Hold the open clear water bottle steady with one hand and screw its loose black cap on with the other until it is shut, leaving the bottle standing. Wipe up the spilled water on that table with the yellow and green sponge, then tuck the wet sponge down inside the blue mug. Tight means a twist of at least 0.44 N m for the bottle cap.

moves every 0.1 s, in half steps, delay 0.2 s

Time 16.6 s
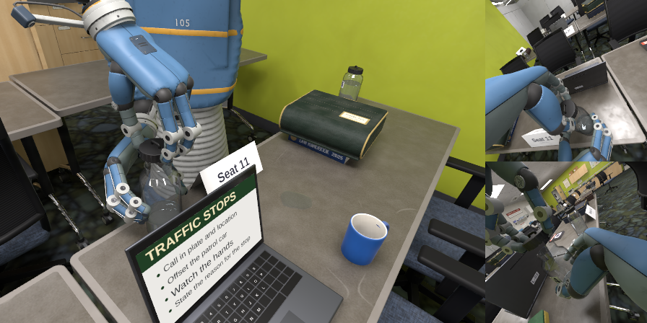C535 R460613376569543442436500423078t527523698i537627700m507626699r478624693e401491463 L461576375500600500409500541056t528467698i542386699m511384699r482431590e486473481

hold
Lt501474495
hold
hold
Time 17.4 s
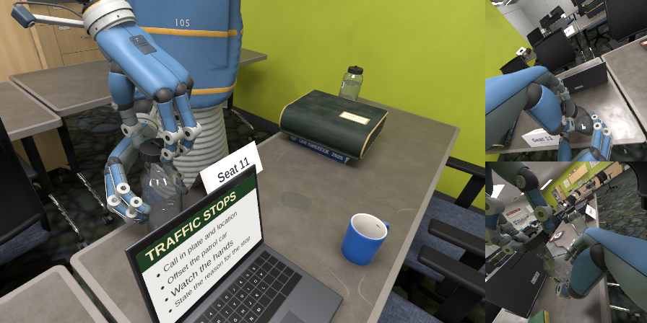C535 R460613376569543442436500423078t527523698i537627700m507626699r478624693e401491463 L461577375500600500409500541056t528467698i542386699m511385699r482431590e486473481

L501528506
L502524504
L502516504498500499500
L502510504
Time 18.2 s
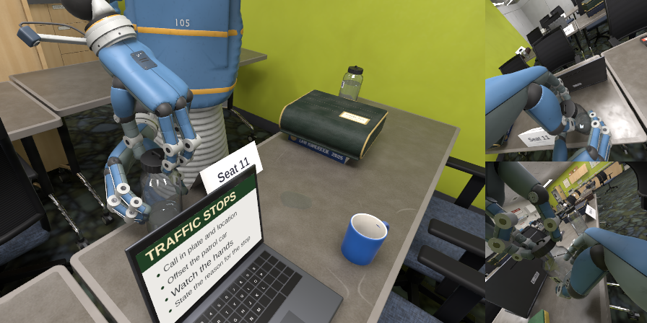C535 R460613376569543442436500423078t526523698i537627700m507626699r478624693e401491463 L460583375500600500409501541055t527467698i542386699m510385699r482431590e484477480

L502494501
hold
L497494503
L498496506
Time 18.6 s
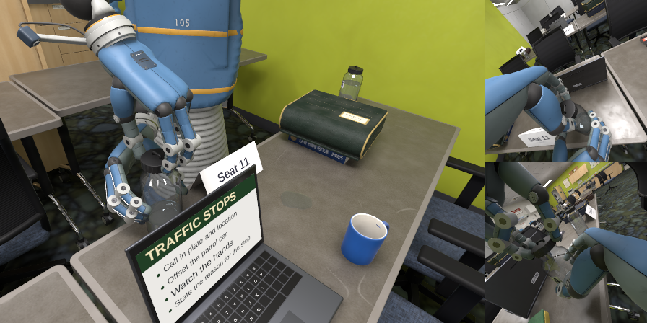C535 R460613376569543442436500423078t526523698i537627700m507626699r478624693e401491463 L460583375501600500409501541055t527467698i542386699m510385699r482431590e484477480

L498496509
L501496511
L505496509e506524492
L509496508
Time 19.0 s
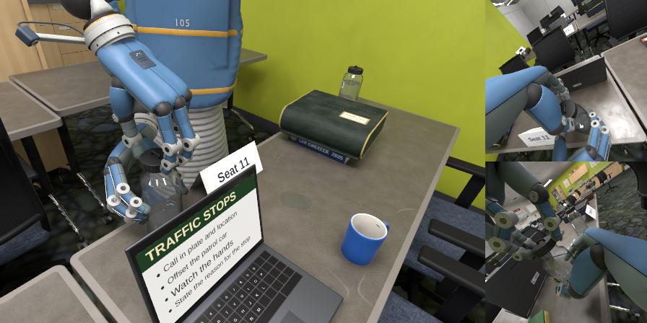C535 R460613376570542442436500423078t526523698i537627700m507626699r478624693e401491463 L460583375501600500409501541055t527467698i542386699m510385699r482431590e484477480

L510498503
L510498500
L505496497
L500496497
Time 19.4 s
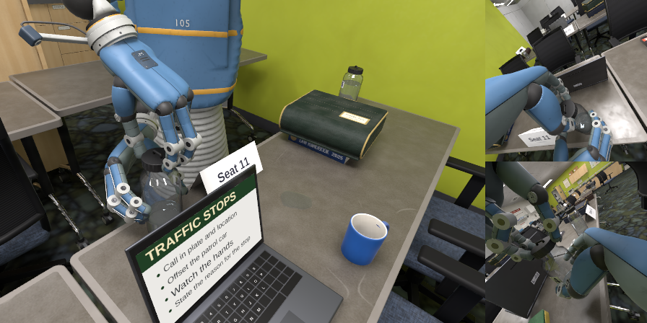C535 R460613376570542442436500423078t526523698i537627700m507626699r478624693e401491463 L461583376501600500409501541055t527467698i542386699m510385699r482431590e485476480

L497496497
L496496502
L496496505
L499498507
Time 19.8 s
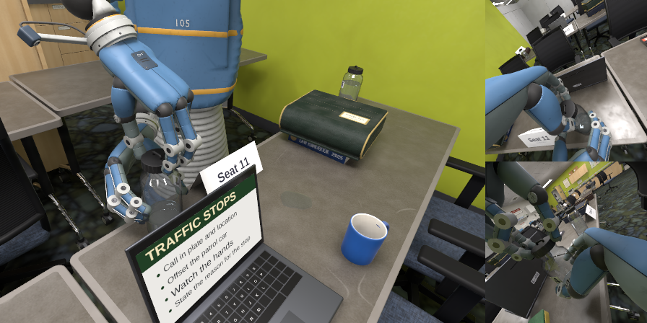C535 R460613376569543442436500423078t526523698i537627700m507626699r478624693e401491463 L461583375500600500409500541055t527467698i542386699m510385699r482431590e485478480

L502500510
hold
hold
hold
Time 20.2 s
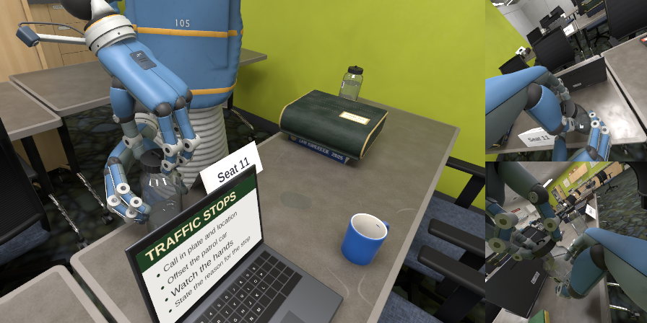C535 R460613376570542442436500423078t526523698i537627700m507626699r478624693e401491463 L460583375501600500409501541055t527467698i542386699m510385699r482431590e485478480

hold
L502500504
L502504504
L503508503
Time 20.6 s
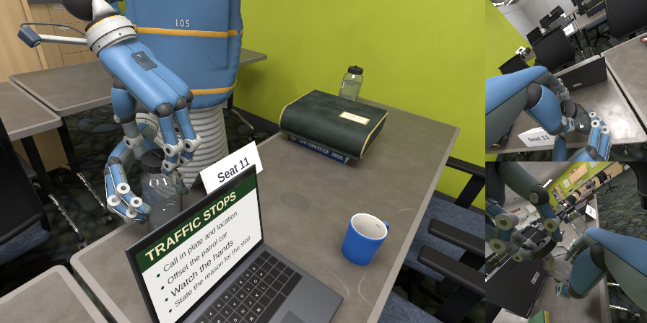C535 R460613376569542442436500423078t526523698i537627700m507626699r478624693e401491463 L460583375500600500409500541055t527467698i542386699m510385699r482431590e485477480

L503508503
L503506503
hold
hold
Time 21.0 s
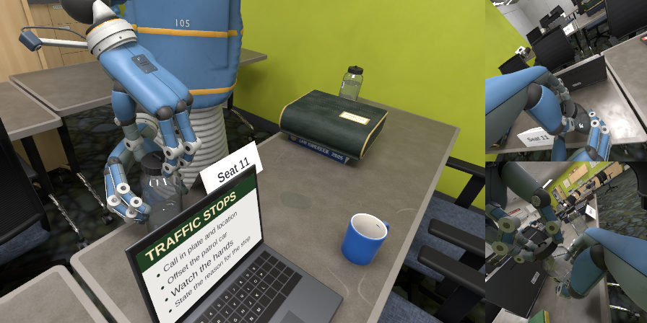C535 R460613376569543442436500423078t526523698i537627700m507626699r478624693e401491463 L461585375500600500409500541055t527467698i542386699m510385699r482431590e485478480

hold
hold
L502498504
L502502504
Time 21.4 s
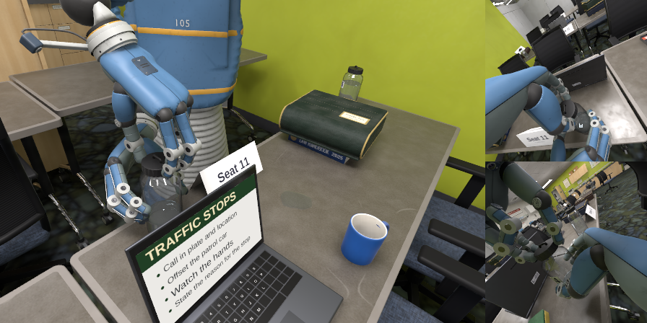C535 R460613376569542442436500423078t526523698i537627700m507626699r478624693e401491463 L461585375500600500409500541055t527467698i542386699m510385699r482431590e485479480

L502504504500504500500
L502502504500522500500
L502500504500546500500
L502498504500576500500e574434504
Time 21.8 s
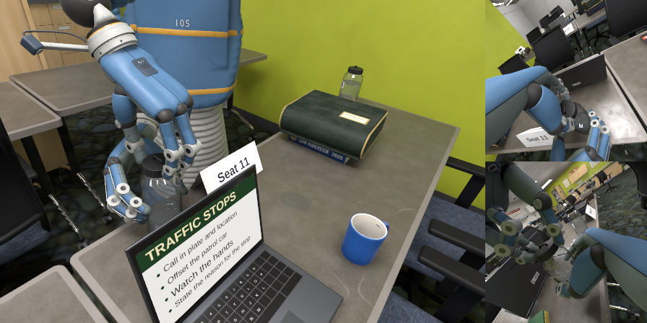C535 R460613376569543442436500423078t527523698i537627700m507626699r478624693e401491463 L461586375501600500409501542055t527467698i542386699m510385699r482431590e485479480

L502498504500598503500
L502498507500614503500e626430505
L501498508500622503500
L500498510500620503500
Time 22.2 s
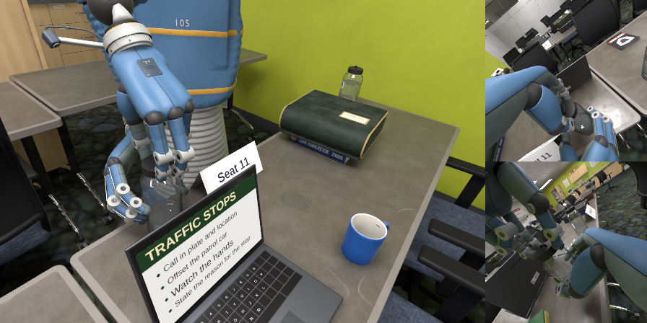C535 R460613376569543442436500423078t527523698i537627700m507626699r478624693e401491463 L461586375501600500433501574055t527467698i542387699m510385699r482431590e493468481

L500498510500610503500e642504494
L501498508500600503500e639534488
Ri499482498m501490499 L501498506500586503500
L502498504500574503500
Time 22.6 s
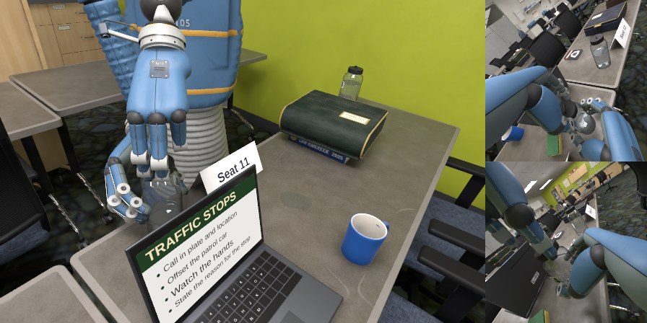C535 R460613376569543442436500423078t527523698i537627700m507626699r478624693e401491463 L461586376502600500490500600055t527467698i542387699m510385699r482431590e513458483

L502498504500566503500e620596480
L502498504500562503500
L503498503502562504500
L506498502502560504500
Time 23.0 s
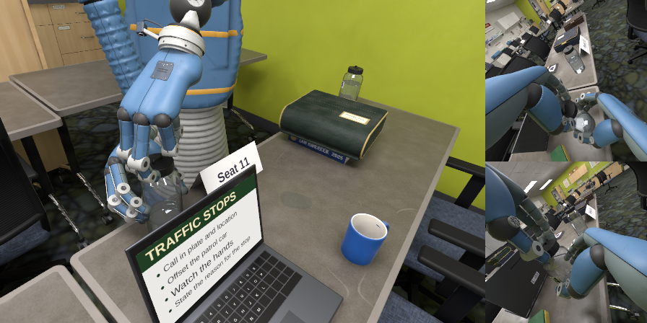C535 R460613376569543442436500423078t527523698i536627700m507626700r478624693e401491463 L460586376502600500532500595055t527467698i542387699m510385699r482431590e531464482

R499496502 L504498501502560504500t500471494i498515497m501514496
L505498504502560504500
L503498503500562503500
L503498503500566503500e502632481
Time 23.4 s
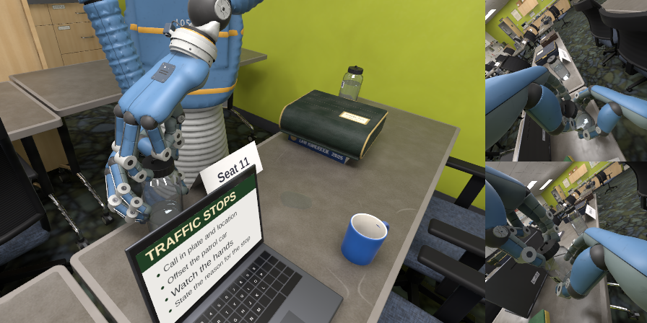C535 R461613376569543442436500423078t527523698i536627700m507626700r478624693e401491463 L461586376501600500561499579055t527467698i542387699m511385699r482431590e546479480

L503498503500570503500
L503498503502570501500
L503498503502570501500
L502498504502566501500
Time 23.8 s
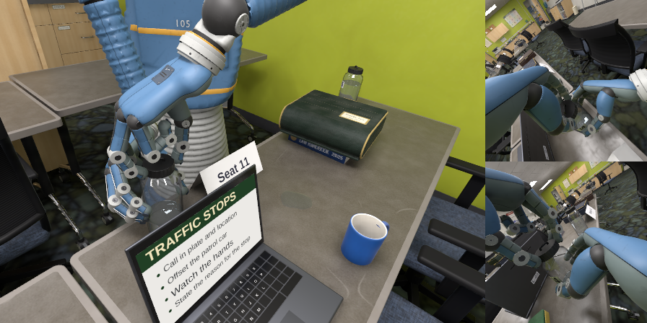C535 R461613376569543442436500423078t527523698i536627700m507626700r478624693e401491463 L461587376501600499585500552055t527467698i542387699m511385699r482431590e550496478

L501498506502548501500
L499498507
L499498507501510498500
hold
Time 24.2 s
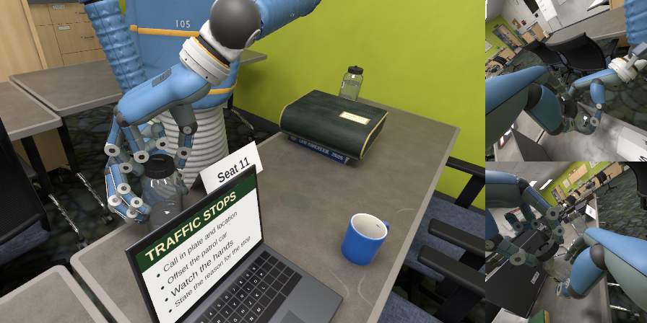C535 R460613376569543442436499423078t527523698i536627700m507626700r478624693e401491463 L461587376499600499598501521055t527467698i542387699m511385699r482431590e541506475

R500494503
Rt500531495m501490498r501497500 Lt502471494
Lt501484497i499508499m500508498
Lt500498500i500501500m500501500
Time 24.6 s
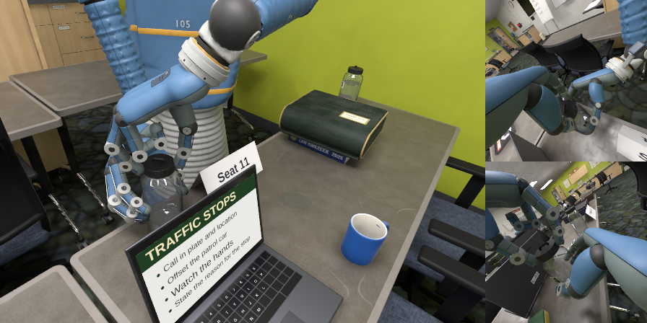C535 R460613376569543442436499423078t527523698i536627700m507626700r478624693e401491463 L461587376499600500598501519055t526467698i542387699m511385699r482431590e538507474

Lt500501500i500499500m500499500
Lt500502500i500497500m500497500
Lt500503500i500496500m500496500
Lt500506500i500492500m500493500r500501503
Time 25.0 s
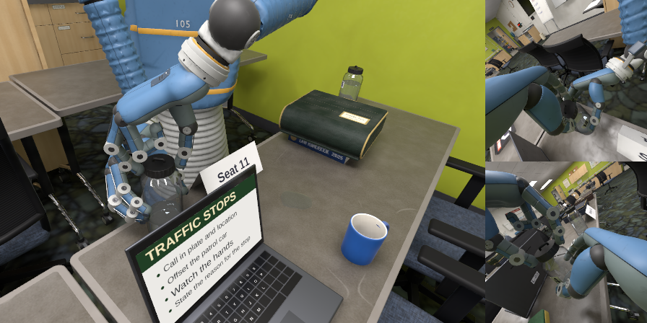C535 R461613376569543442436500423078t526523698i536627700m507626700r478624693e401491463 L461587376499600500598501519059t527470698i543385700m511384700r482431590e538507474

L499496504i499493500r500502508
Lt500502500r500502508
Lr500501509
R497496503 Lr500501508
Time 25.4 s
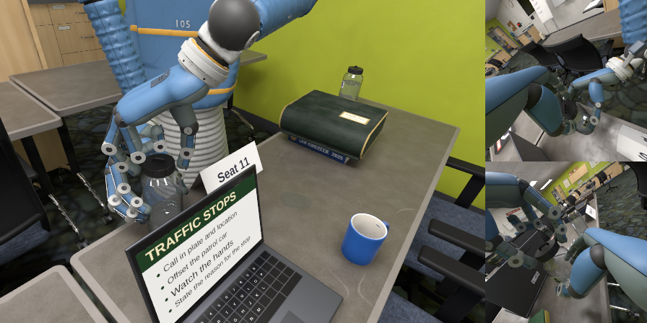C535 R461613376569543442436500423078t526523698i536627700m507626700r478625694e401491463 L461587376500600500598500519072t527475698i542377700m511377700r482433595e538507474

Lr500502507
hold
L499496504500490500500r500501502
L499496504500470500500
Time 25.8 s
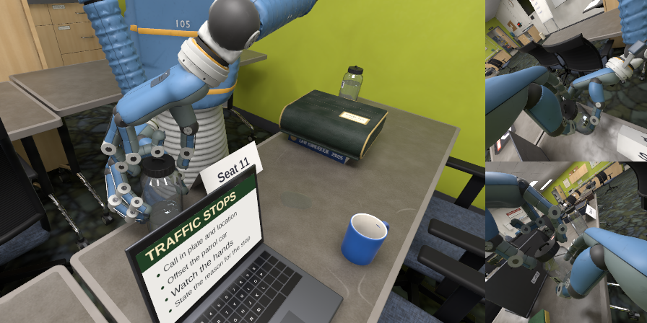C535 R461613376569543442436499423078t526523698i536627700m507626700r478625694e401491463 L461587376500600500598500519072t527474698i542377700m511376700r482435605e538507474

L497496503500448500500r500500501
L498494506500434500500
L498494506499430502500
R499496502 L498494506499428502500
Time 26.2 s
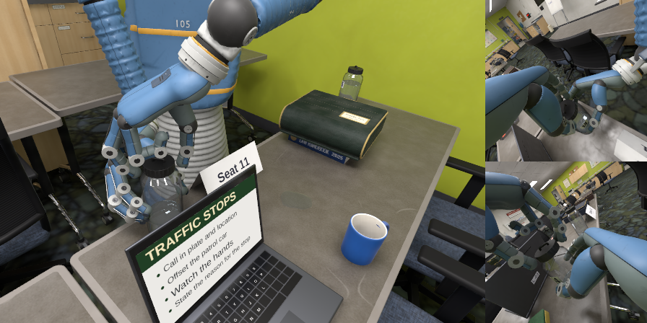C535 R460613376569543442436500423078t526523698i536627700m507626700r478625694e401491463 L461587376501600501594499535072t527474698i542377700m511376700r482435606e542505475

L496494505497432503500
L496496505497434500500
L496496505497438500500
L496496505498438499500
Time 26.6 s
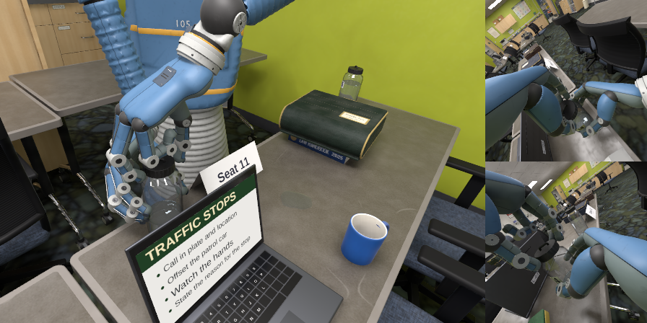C535 R461613376569543442436500423078t526523698i536627700m507626700r478625694e401491463 L461587376500600501573500568072t527474698i542377700m511376700r482435607e549491479

L499494504498440499500e405400505
Rt502531495r500497500 L497494503498442499500
L500494503500442497500e385430504
L499494502500444497500
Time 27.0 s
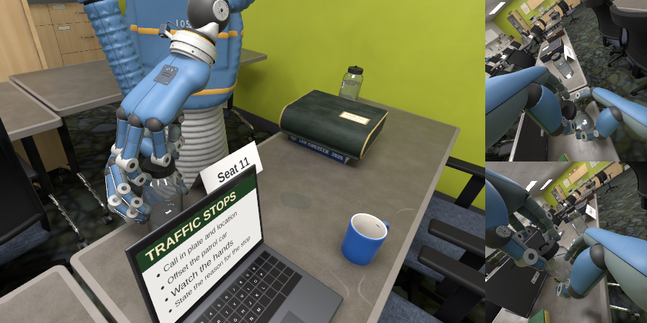C535 R461613376569543442436500423078t526523698i536627700m507626700r478625694e401491463 L461587376499600500546500589072t527474698i542377700m511376700r482435607e540472481

L500496503501440496500
L499496502498432496500
L499496502499418494500e354486507
L499496502499406494500
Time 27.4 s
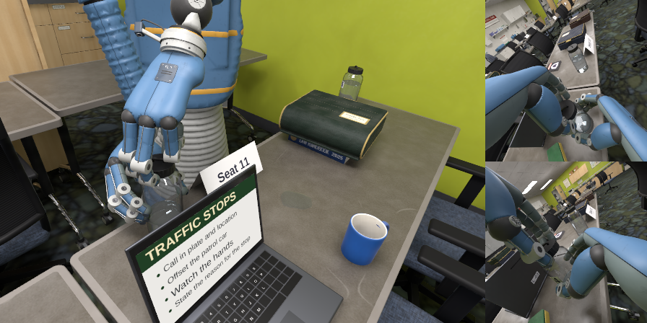C535 R461613376569543442436499423078t526523698i536627700m507626700r478625694e401491463 L461587376498600501516500599072t527474698i542377700m511376700r482435607e523458484

L499494502499390494500
L500496500499382494500e365572488
L499498502501380496500
L496498505500384497500
